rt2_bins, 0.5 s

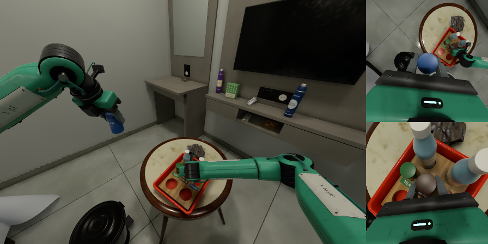R 614 -28 552, 60 7 -80, 13 -99 1, 43. L 527 248 958, 42 -7 -90, -18 -98 0, 43. Base. Head 0 32. Camera 144 1 1184, 85 0 -53, 0 -100 0

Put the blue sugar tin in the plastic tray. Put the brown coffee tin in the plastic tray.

0 128 128 121 128 128 128 178 128 128 128 128 128 128 179 128 128 128 128 128
